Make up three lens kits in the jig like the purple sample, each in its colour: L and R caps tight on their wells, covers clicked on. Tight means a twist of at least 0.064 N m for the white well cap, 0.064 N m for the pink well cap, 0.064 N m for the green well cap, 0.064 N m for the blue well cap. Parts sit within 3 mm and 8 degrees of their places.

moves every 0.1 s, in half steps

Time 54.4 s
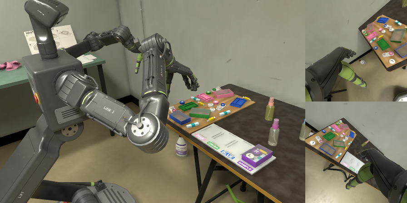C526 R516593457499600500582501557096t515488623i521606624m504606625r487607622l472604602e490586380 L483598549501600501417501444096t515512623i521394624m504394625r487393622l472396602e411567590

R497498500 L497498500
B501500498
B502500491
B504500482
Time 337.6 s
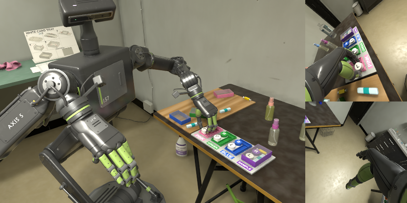C526 R470593358499600501585501448096t515488623i521606624m504606625r487607622l472604602e388586351 L546646473501600499436501577026t515474624i524434626m506433625r490460566l479461560e524605569

L500500500500498500500t500496500i500507499m500505500
Lt500501500i500502499m500505500
Lm500505500
Lt501495499i499503499m500501499
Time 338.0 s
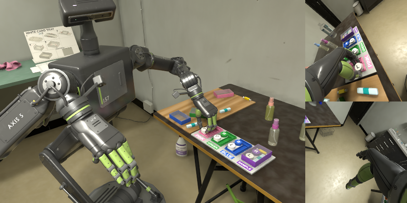C526 R470593358499600501585501448096t515488623i521606624m504606625r487607622l472604602e388586351 L546646473501600499436501577024t514476625i524436625m506437626r490460566l479461560e524605568

Lt502485497i499507499m500503498r500500498l500499498
Lt502480495i499510498m500506497r500500497l501500497
Ll501500497
L499498501500510500500i498511496m500507497r500500497l501500497
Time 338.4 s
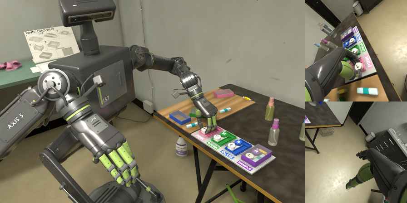C526 R470593358499600501585501448096t515488623i521606624m504606625r487607622l472604602e388586351 L546646473501600499437501578021t515472624i525436626m506437625r490460564l479461557e524605568

L499500501501542501500r500500497
L500500500501570501500r500500497l500500498
L500500500500578500500t501482495r500500497l500500498
L500500500497568500500t499479494i498513497m500507498l500500498
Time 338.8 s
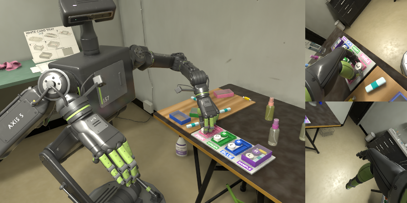C526 R470593358499600501585501448096t515488623i521606624m504606625r487607622l472604602e388586351 L546646473501600501473500596021t518473625i524436626m506439624r490460560l479461554e525600570

L500498500497540500500t498477493i498514496r500499497l500499498
L497498500500516500500t497476492i498515495m500507497
Lr500499498l500499499
Lt496477492r500499498l500499499
Lm500506498
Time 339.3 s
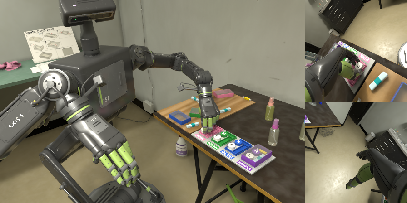C526 R470593358499600501585501448096t515488623i521606624m504606625r487607622l472604602e388586351 L546646473501600500491500600019t518472625i524436626m506440624r490459557l478459552e526599570

hold
Lt495477492r499498499l500499499
hold
Lt497485495i499510497m500504498r500499500
Lt500496499i500502499m500501499r501501500l500501501
Lt501501500i500498500m500498500
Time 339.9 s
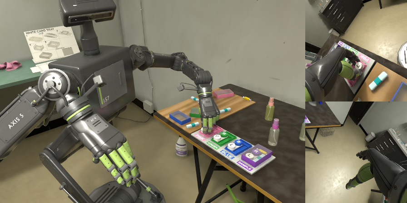C526 R470593358499600501585501448096t515488623i521606624m504606625r487607622l472604602e388586351 L546646473501600500491500600021t517473624i524436626m506439624r490458556l478458551e526599570

Lt501503500i500496500m500496500r500501500
Lt500506500i499492500m500492500r500501501
Lt498506500m500491501r500502503l500500502
Lt498502500i500497500r500501506l501501505
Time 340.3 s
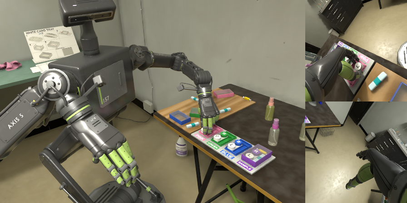C526 R470593358499600501585501448096t515488623i521606624m504606625r487607622l472604602e388586351 L545646473501600500491500600033t518478625i524428626m506431625r491459557l478459552e526599570

Lt498499500m500497501l501501504
L500498500500490500500r500500503
L500498503500462500500t499499500r500500502l500500502
L499496504500434500500m500501500r500500502
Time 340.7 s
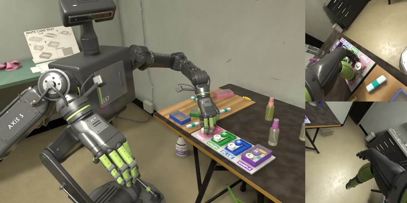C526 R470593358499600501585501448096t515488623i521606624m504606625r487607622l472604602e388586351 L545646473501600500479500598034t516478625i524428626m506428626r491460562l478460556e525599570

L497498503500418500500i500501500l500500502
L500498500500412500500r499500502l500500502
L501498499499414499500r499500502
L500500500499428499500t500495500i500507500m500506500l501501501
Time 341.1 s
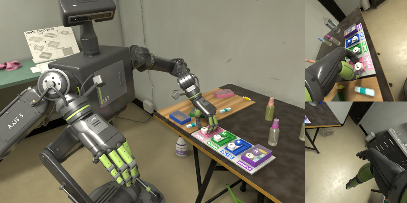C526 R470593358499600501585501448096t515488623i521606624m504606625r487607622l472604602e388586351 L545646473501600499422501563033t515478625i524429626m506429626r490460565l478460559e525607567

L500500500500458500500r500500501l501501501
Lt500495500i500507500m500506500
Lt500495500i500507500m500506500
Lt500500499i499502499m500506499
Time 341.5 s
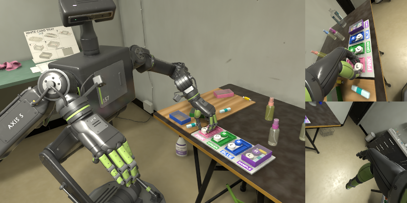C526 R470593358499600501585501448096t515488623i521606624m504606625r487607622l472604602e388586351 L545646473501600499415501553023t515474625i525436626m506436626r490460566l479461560e525611563

Lt500493498i499505498m500503498l500500499
Lt501483495i498508496m500506496r500500497l500500498
Lt502475492i498512496m500509495l501500497
L500500503500512500500r500500497
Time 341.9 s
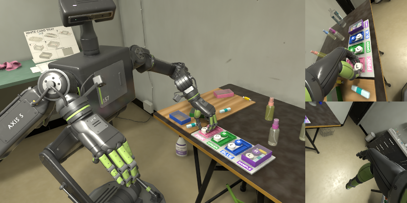C526 R470593358499600501585501448096t515488623i521606624m504606625r487607622l472604602e388586351 L545646473501600499416501554020t515472624i524437625m506437625r490460563l479461557e525611563

L500500503500546500500r500500497l501499497
L500500500500576500500r500500497
L500500500500588500500t500478493i498513496r500500497l500500498
L500498500499578501500r500499497l500500498
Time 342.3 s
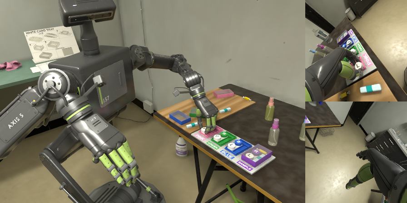C526 R470593358499600501585501448096t515488623i521606624m504606625r487607622l472604602e388586351 L546646473501600501455500589020t521472624i524435626m506439624r490460560l479461555e525602570

L499498499497544500500
L496498499497516500500t493479493i498517495m500506498r500499498l500499498
hold
L496500499500502500500t492479493r500499498l500499498
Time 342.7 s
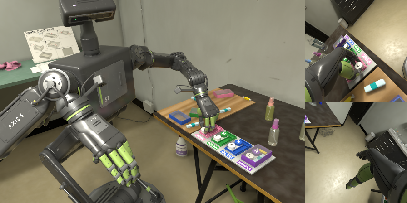C526 R470593358499600501585501448096t515488623i521606624m504606625r487607622l472604602e388586351 L546646473502600499466501594019t518471624i525435626m506440624r490459557l478459552e525599571

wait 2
Lt497486496i498510497m500503499
Lt500497500i500502500m500501500
Lt501501500i500498500m500498500r500500501l500500501
Lt501503500i500496500m500496500
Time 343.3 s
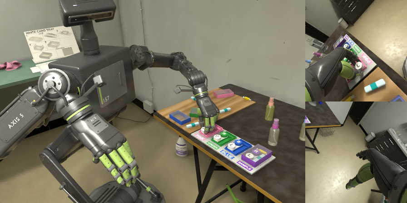C526 R470593358499600501585501448096t515488623i521606624m504606625r487607622l472604602e388586351 L546646473502600499467501594021t518473625i525434627m505440624r490459557l478459551e525599571

Lt500506499i500492499m500491500
Lt498507500i499493499m501489501r500502503l500500502
Lt497504500r500501506l501503503
L500498500t497501500i500499499m501496501l501502505
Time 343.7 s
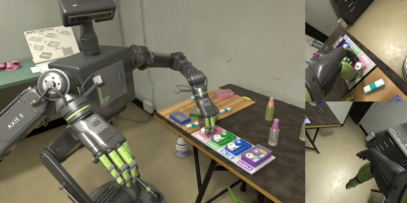C526 R470593358499600501585501448096t515488623i521606624m504606625r487607622l472604602e388586351 L545646473501600499467501594037t517479624i524426625m506429624r491460560l478460554e525599571

L500496500i500501500r500500504l500500503
L500490500t499499500l500499503
L499482501i500501500r500500502l500500502
L500476503i500501500l500500502
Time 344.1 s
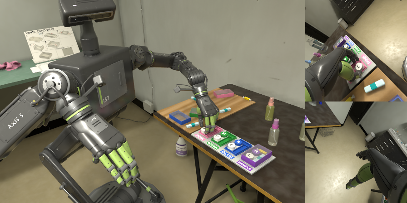C526 R470593358499600501585501448096t515488623i521606624m504606625r487607622l472604602e388586351 L545644473501600499467501594036t515479624i524427625m507428625r490460564l478461558e525599571

L501472501r500500502
L500474500
L500482500l501500501
hold
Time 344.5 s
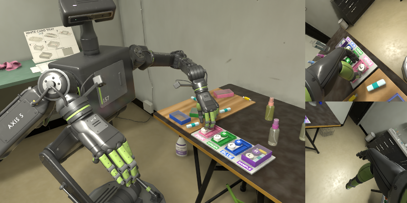C526 R470593358499600501585501448096t515488623i521606624m504606625r487607622l472604602e388586351 L545640473501600499467501594036t515479624i524428625m507428625r490460566l478461559e526597571

L500496500
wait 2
Li500499500
Lt500505501i499493501m499507497
Lt500516502i497482502m498518485
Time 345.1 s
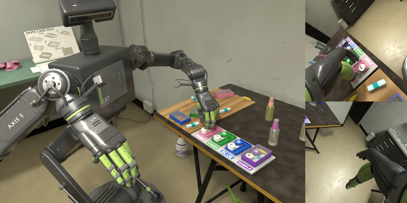C526 R470593358499600501585501448096t515488623i521606624m504606625r487607622l472604602e388586351 L545639473501600499467501594037t515479624i524426626m506429624r491460566l479461560e526597571

Lt500527501i494473500m499527466
Lt500528498i493475497m501521460
Li494485496m501508471
Lm501500484
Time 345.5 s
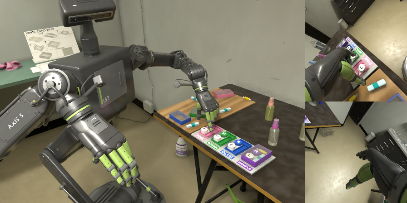C526 R470593358499600501585501448096t515488623i521606624m504606625r487607622l472604602e388586351 L545639473501600499467501594067t515509624i516398625m506456582r491460566l479461560e526597571

Lm500500492
hold
Lt500490501i500505500
L499496501501504501500t500488503i500509502
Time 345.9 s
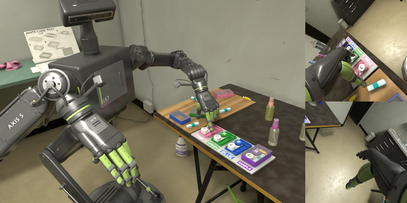C526 R470593358499600501585501448096t515488623i521606624m504606625r487607622l472604602e388586351 L545639473501600499467501594066t515510624i515400626m506456575r491460566l479461560e526597571

L497492506500512500500t500475504i500520503m500500497r500499498l500500498
L494490511500532500500t500496500i500502499m501500500r499500500l500501500
L487492518500552500500t500503498i500497497
L483494526500572500500t500503500i500493499m500500501r499500500
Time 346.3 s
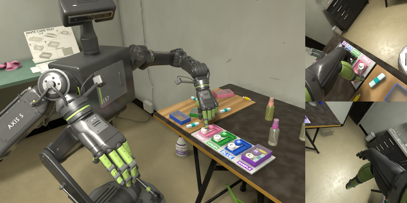C526 R470593358499600501585501448096t515488623i521606624m504606625r487607622l472604602e388586351 L544638474501600500483500599043t515494626i515416629m506456574r490460566l479461559e525594572

L479496530500586500500t500503499i500488497r500499500
L476498533500594500500t500499499i500496498l500499500
L475500531500598500500t500502498i500497498
L476502533500596500500t500499499i500502499
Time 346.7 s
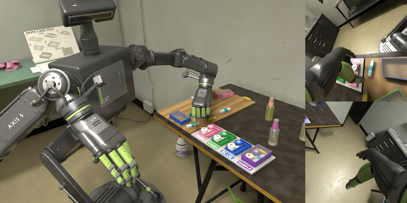C526 R470593358499600501585501448096t515488623i521606624m504606625r487607622l472604602e388586351 L539638482502600500552499585052t515498625i515407625m506456574r490459566l479461560e527596570

L478506531501592501500t500490501i500510501
L480510526501576501500t501469498i501530499m500500497r500500497l500500498
L485514518501558501500t500501500i500501500m500500501r500501500l501500500
L490512513503536500500t500509499i500491499m500500501
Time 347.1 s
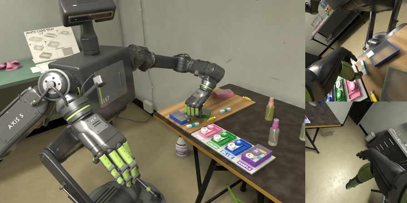C526 R470593358499600501585501448096t515488623i521606624m504606625r487607622l472604602e388586351 L535640487501600499590500544024t516480624i516426626m506456573r490459564l479461559e531601563

L496510507503520500500l500500501
hold
L499502501500502500500t500502500
hold
